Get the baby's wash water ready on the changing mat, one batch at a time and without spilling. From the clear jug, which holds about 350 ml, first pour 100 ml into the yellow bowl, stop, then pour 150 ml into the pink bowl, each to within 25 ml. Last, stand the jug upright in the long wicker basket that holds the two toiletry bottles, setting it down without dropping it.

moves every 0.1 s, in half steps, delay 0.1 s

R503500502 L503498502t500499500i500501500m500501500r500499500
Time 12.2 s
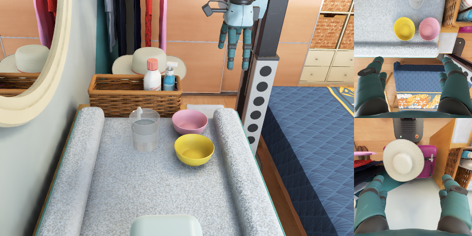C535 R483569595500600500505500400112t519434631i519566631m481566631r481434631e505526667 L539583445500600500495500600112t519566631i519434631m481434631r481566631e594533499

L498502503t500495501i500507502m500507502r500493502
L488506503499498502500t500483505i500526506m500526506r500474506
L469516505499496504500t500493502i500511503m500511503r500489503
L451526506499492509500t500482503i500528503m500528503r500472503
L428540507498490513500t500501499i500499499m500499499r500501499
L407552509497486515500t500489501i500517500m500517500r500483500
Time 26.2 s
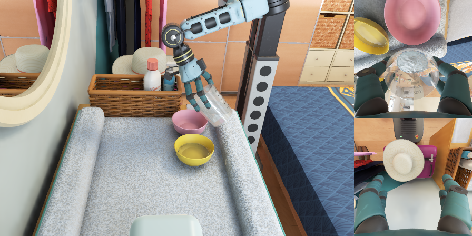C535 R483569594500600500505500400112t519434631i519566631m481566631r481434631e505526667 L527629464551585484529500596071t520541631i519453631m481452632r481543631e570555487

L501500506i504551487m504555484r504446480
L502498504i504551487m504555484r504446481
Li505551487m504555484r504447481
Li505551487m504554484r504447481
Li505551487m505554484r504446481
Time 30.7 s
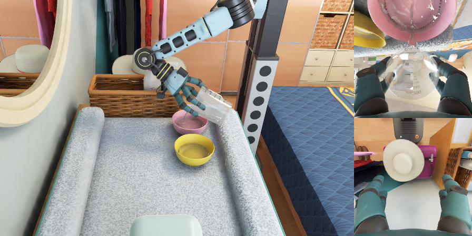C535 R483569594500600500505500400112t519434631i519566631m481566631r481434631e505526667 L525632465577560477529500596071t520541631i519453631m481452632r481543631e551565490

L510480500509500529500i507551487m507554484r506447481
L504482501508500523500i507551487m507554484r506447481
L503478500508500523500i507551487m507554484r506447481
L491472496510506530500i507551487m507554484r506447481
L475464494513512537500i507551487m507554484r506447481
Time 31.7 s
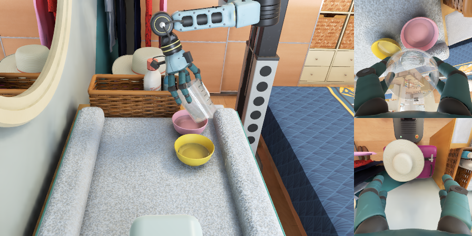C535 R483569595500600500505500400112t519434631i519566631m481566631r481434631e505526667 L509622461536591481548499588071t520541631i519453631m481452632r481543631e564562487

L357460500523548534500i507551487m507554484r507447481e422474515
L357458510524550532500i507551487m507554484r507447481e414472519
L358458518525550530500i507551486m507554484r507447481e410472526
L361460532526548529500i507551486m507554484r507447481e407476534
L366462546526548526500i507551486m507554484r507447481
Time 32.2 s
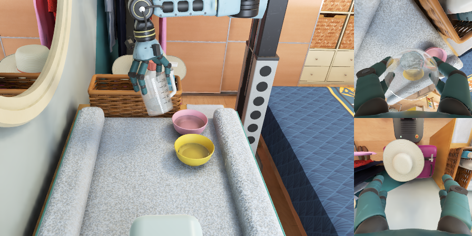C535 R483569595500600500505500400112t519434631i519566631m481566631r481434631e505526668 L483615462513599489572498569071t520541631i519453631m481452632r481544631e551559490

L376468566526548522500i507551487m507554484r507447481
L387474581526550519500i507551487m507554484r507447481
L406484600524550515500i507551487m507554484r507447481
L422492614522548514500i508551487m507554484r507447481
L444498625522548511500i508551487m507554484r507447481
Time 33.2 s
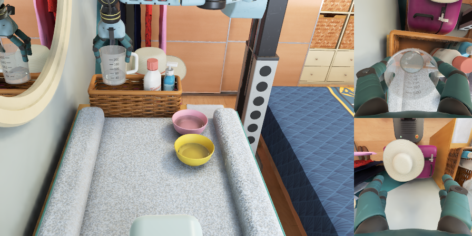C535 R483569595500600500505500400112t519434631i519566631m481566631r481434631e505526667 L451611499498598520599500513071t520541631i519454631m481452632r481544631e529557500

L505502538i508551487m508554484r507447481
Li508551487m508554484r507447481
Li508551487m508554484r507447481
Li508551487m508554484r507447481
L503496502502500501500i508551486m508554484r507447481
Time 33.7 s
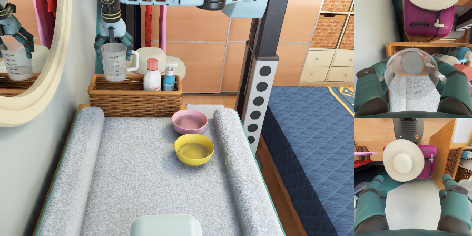C535 R483569594500600500505500400112t519434631i519566631m481566631r481434631e505526667 L451612505499597523600499506071t520541631i519454631m481452632r481544631e529557501

Li508551486m508554484r507447481
L503496502i508551487m508554484r508447481
Li508551487m508554484r508447481
L503500502499496502500i508551487m508554484r508447481
L503506502499490502500i508551486m508554484r508447481
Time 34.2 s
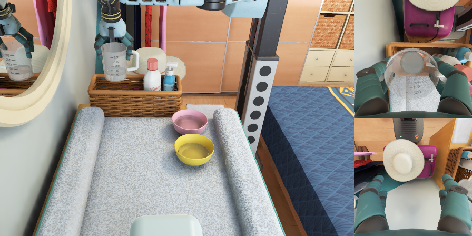C535 R483569595500600500505500400112t519434631i519566631m481566631r481434631e505526667 L451612505499597524600500507071t520541631i519454631m481452632r481544631e529558500

L506518502499484502500i508551486m508554484r508447481
L506530502500482500500i508551487m508554484r508447481
L506548502502482501500i508551487m508554484r508447481
L506562502502486501500i508551486m508554484r508447481
L504576501i509551486m508554484r508447481
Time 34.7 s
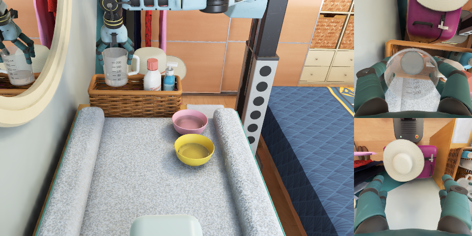C535 R483569595500600500505500400112t519434631i519566631m481566631r481434631e505526667 L452618505496597524599500517071t520541631i519454631m481452632r481544631e531559499

L504582501500496500500i509551486m508554484r508447481
L503586502i509551487m508553484r508447481
L503586502i509551487m508553484r508447481e483530513
L503584502i509551486m508553484r508447481e484526515
L503576502i509551486m509553484r508447481
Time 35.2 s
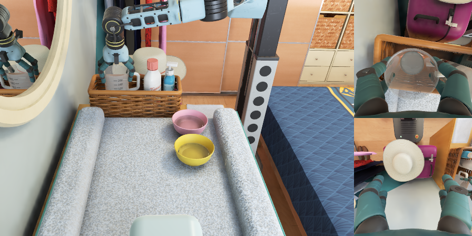C535 R483569595500600500505500400112t519434631i519566631m481566631r481434631e505526667 L452635505495597524598500520071t520541631i519454631m481452631r481544631e530565500

L503564502i509551486m509553484r508447481
L505552504i509551487m509553485r508447481
L503538502i509551487m509553485r508447481
L503526502i509551486m509553484r508447481
L503516502i509551486m509553484r508447481
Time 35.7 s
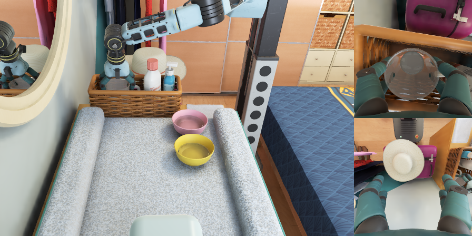C535 R483569595500600500505500400112t519434631i519566631m481566631r481434631e505526668 L452648505495597524598500520071t520541631i519454631m481452631r481544631e527570502

L503508502i509551486m509553484r508447481
Li509551486m509553484r508447481
L503500502i509551486m509553484r508447481
Li509551486m509553484r508447481
Li509551486m509553484r508447481
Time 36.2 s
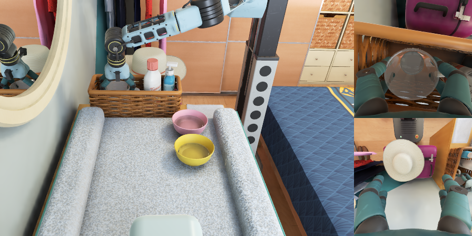C535 R483569595500600500505500400112t519434631i519566631m481566631r481434631e505526667 L452649505495597524598500520071t520541631i519454631m481452631r481544631e527571503

Li509551486m509553484r508447481
Lt498470494i507546490m507548488r507452485
Lt499488499i503519499m503521499r503479498
Lt500501500i500499500m500499500r500501500
Lt500503500i500497500m500497500r500503500
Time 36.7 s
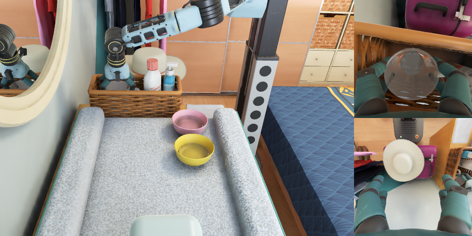C535 R483569595500600500505500400112t519434631i519566631m481566631r481434631e505526667 L452649505495597524598500520073t520542631i519452631m481451631r481544631e527571503

Lt500504500i500496500m500496500r500505500
Lt500513500i500491500m500490500r500510500
Lt499514500i500490500
Lt499508500i500494500m500496500r500506500
Lt499501500i500501500m500503500r500502500
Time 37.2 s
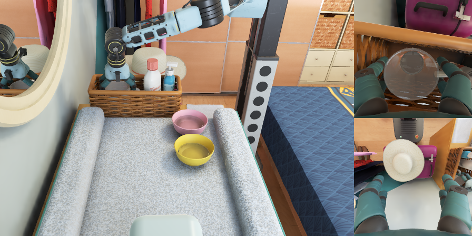C535 R483569595500600500505500400112t519434631i519566631m481566631r481434631e505526667 L452650505495597524598500520097t519556631i519442631m481441631r481554631e527571503

L502492501i500504500m500505500
L503486500
L504472495
L505456494
L504434491
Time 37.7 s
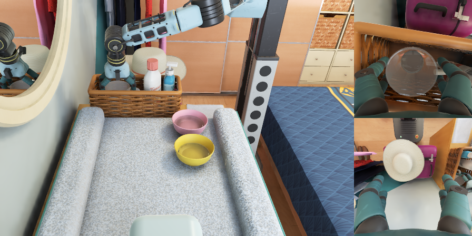C535 R483569595500600500505500400112t519434631i519566631m481566631r481434631e505526667 L452647504495597524598500520094t519555631i519445631m481446631r481555631e527571502

L504416491
L505396494498500499500
L505380496494500498500
Re501502496 L503364500491500499500e506448495
L503356502488500496500e502442501
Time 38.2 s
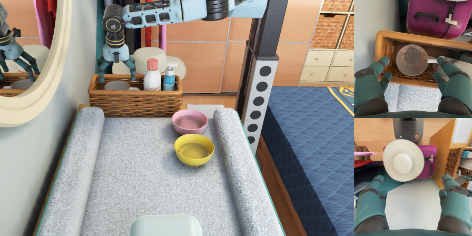C535 R483569595500600500505500400112t519434631i519566631m481566631r481434631e505526667 L452629503495597522598501520093t519555631i519445631m481446631r481555631e531565499

L502360504486500495500
L504370505486500495500
L502396504488500496500
L503424502
L503454502494500498500
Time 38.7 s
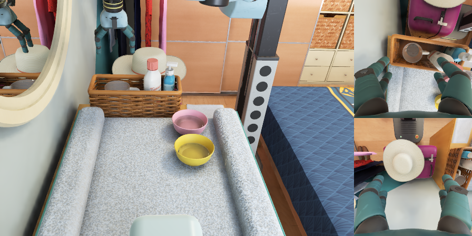C535 R483569595500600500506500400112t519434631i519566631m481566631r481434631e505526667 L452604503497599514598500520093t519555631i519445631m481446631r481555631e531554499

hold
hold
hold
hold
hold
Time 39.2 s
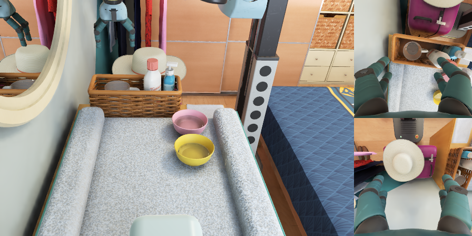C535 R483569595500600500505500400112t519434631i519566631m481566631r481434631e505526667 L453600502498599512598500520093t519555631i519445631m481446631r481555631e531552500

hold
hold
hold
hold
hold
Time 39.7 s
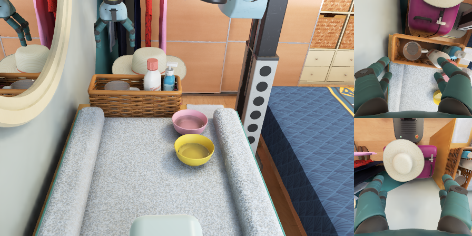C535 R483569595500600500505500400112t519434631i519566631m481566631r481434631e505526667 L453600502498599512598500520093t519555631i519445631m481446631r481555631e531552500

hold
hold
hold
hold
hold
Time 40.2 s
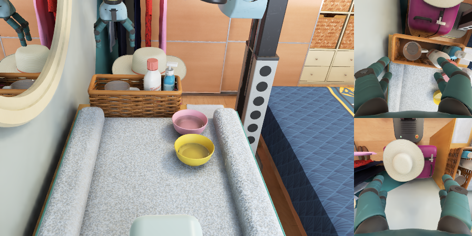C535 R483569595500600500505500400112t519434631i519566631m481566631r481434631e505526667 L452600502498599512598500520093t519555631i519445631m481446631r481555631e530552500

hold
hold
hold
hold
hold
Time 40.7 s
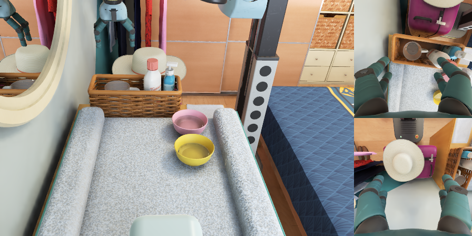C535 R483569595500600500505500400112t519434631i519566631m481566631r481434631e505526667 L452600502498599512598500520093t519555631i519445631m481446631r481555631e531552500

done
